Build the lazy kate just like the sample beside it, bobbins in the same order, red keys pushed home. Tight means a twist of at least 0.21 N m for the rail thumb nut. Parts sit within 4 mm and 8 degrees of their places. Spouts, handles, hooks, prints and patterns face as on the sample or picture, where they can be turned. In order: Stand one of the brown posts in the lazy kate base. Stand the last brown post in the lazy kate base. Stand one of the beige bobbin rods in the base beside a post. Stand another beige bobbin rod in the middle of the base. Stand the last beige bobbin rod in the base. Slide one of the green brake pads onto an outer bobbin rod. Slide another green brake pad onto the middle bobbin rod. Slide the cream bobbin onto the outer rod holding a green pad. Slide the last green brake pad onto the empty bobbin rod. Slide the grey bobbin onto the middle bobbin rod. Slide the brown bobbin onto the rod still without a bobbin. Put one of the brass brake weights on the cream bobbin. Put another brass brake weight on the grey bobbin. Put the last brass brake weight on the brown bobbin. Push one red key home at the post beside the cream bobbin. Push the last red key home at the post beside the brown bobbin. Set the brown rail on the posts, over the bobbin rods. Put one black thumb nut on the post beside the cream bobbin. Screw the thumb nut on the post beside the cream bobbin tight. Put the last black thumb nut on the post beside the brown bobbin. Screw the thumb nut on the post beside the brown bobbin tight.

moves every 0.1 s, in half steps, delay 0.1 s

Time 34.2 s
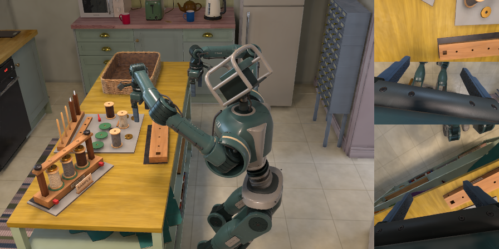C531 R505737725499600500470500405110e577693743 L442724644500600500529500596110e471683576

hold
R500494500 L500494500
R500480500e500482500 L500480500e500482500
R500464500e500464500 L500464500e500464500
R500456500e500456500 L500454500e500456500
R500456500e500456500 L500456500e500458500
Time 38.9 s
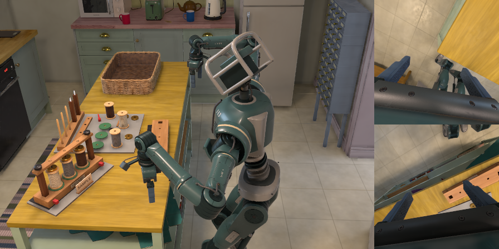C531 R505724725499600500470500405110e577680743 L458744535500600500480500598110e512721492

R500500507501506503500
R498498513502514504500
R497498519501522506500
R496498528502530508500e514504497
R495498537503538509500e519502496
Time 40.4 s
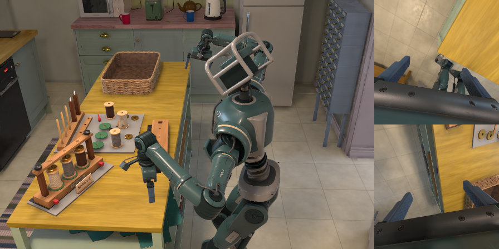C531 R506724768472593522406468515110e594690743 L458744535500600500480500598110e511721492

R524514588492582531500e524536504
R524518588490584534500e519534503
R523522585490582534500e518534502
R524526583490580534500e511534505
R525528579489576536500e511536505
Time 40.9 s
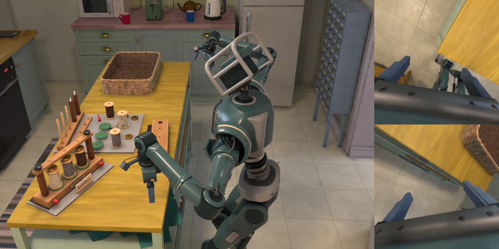C531 R512729790466587536451451572110e598698744 L458744535500600500480500598110e511721492

R524530573489574536500e509534504
R520532568489572536500e504532505
R518534564491568535500e501532506
R514534559491564535500e498532506
R512530554491558535500e496528507
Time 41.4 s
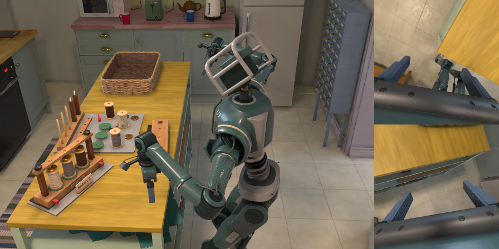C531 R518739811467579552532458585110e600710745 L458744535500600500480500598110e511721492

R510528550492554533500e493526507
R506528545495552533500e490522508
R502524540496548531500e491520506
R500520536496542531500e490520508
R500518533497536529500e490518508
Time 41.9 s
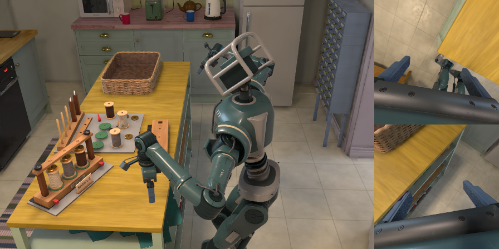C531 R520745823470573561574478563110e598715747 L458744535500600500480500598110e511721492

R498514528498532525500e492512504
R496512524499530523500e492508504
R497510522500526522500e494508506
R498508518500520519500e495508504
R497504515499516516500e495506504
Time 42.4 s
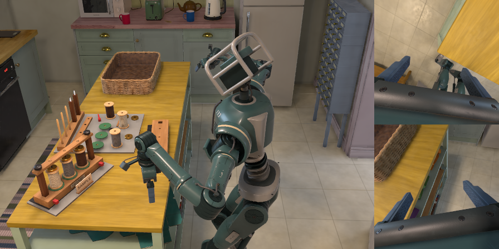C531 R519749830472567569592498539110e595718748 L458744535500600500480500598110e511722492

R497504512500514512500e495504504
R497502508501510510500e498504503
R497502505500506507500e501502503
R501500503
hold
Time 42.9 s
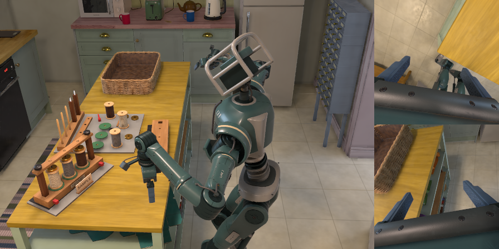C531 R518750833472565571595508530110e594719749 L458744535500600500480500598110e511722492

hold
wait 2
B499498504
B499495509
B498491513
B497488517
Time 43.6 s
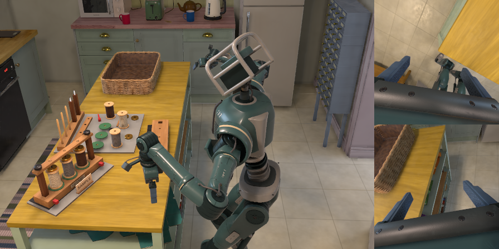C531 R515749833471565571594507532110e592719751 L461744534500600500478500598110e515722493

B496486522
B495483527
B495480532
B495477536
B494475539
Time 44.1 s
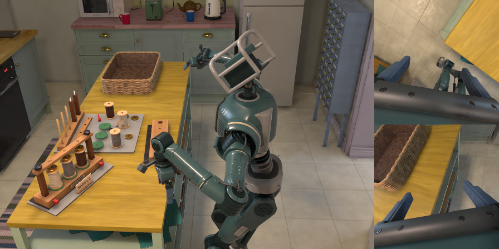C531 R499749836464565567591508541110e585719760 L475744533500600500469500595110e530722496

B493473542
B493471546
B493469549
B492467551
B492465554
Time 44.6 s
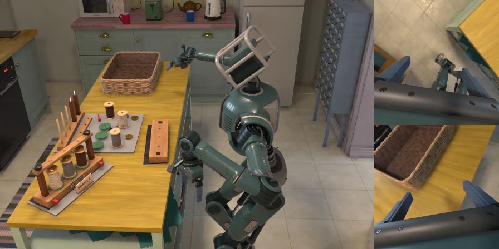C531 R469749836453565560582507556110e568719776 L499744534500600500452500588110e559722507

B492464557
B492463559
B491462559
B491462559
B491461561
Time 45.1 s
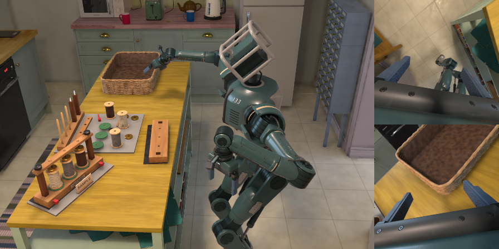C531 R433749829441565548568507573110e543719793 L529744541500600500434500575110e592722528

B492461561
B492461561
B491462560
B491462559
B492463559
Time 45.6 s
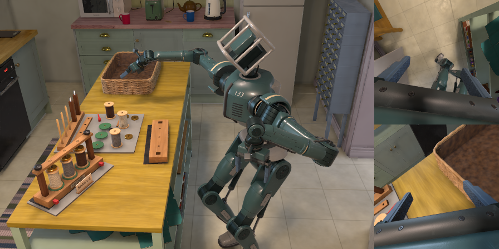C531 R393749811430565531546507588110e505719805 L560744558500600500417500556110e628722565

B492464556
B492465555
B492467552
B493469549
B493471546
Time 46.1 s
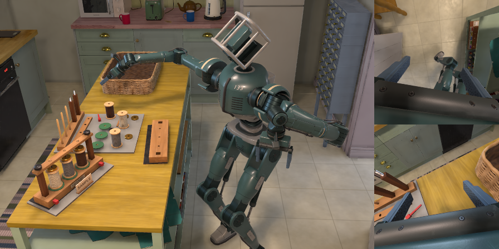C531 R366749790425565516527508596110e477719807 L582744576500600500407500537110e646722597

B493472543
B494475540
B495477536
B495480532
B495483527
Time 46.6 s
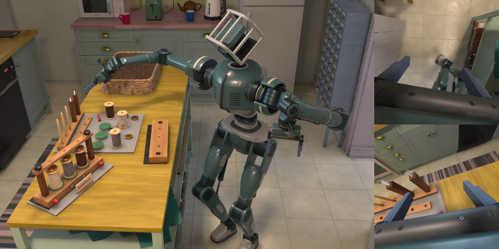C531 R349750771424565505512507599110e456719805 L594744592500600500403500523110e655722623

B496486523
B497488519
B498491514
B498494509
hold
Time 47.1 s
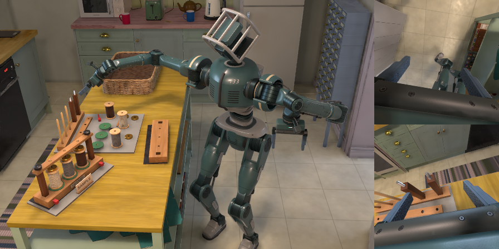C531 R342750762424565500506507600110e447719803 L599744600500600500401500516110e658722634

hold
hold
hold
hold
R496516495508498506460
